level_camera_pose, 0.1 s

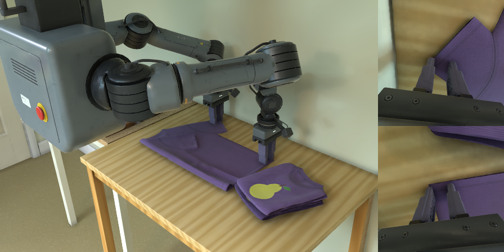R 216 762 1168, 0 100 0, -73 0 -68, 26. L 67 761 1458, 0 100 0, -73 0 -68, 26. Base. Camera 777, -3 47 88, 100 5 0
R554690542500600500427500432026 L517690614500600500427500432026 B500500500

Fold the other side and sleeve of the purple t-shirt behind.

R554691542500600500427500432026 L517691614
